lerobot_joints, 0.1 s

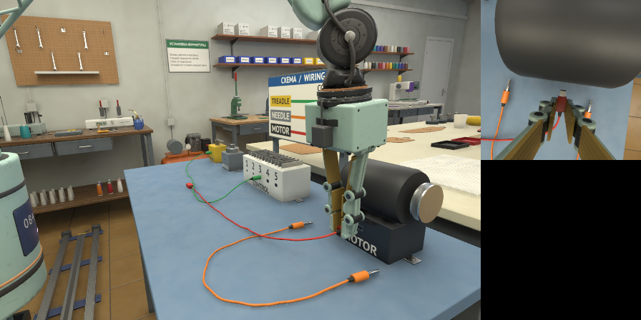R joints 32 49 97 6 30 -37, 748 -432 76, 8 1 -100, 0 -100 -1, 17. Torso joints 161. Camera 358 -787 334, 42 88 -24, 90 -44 -4
{"j1.pos": 32.2, "j2.pos": 49.1, "j3.pos": 97.5, "j4.pos": 5.9, "j5.pos": 30.1, "j6.pos": -37.4, "grip.pos": 9, "t1.pos": 161.1}

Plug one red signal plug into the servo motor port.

{"j1.pos": 31.7, "j2.pos": 49.8, "j3.pos": 97.1, "j4.pos": 5.5, "j5.pos": 29.0, "j6.pos": -36.6, "grip.pos": 0, "t1.pos": 161.2}
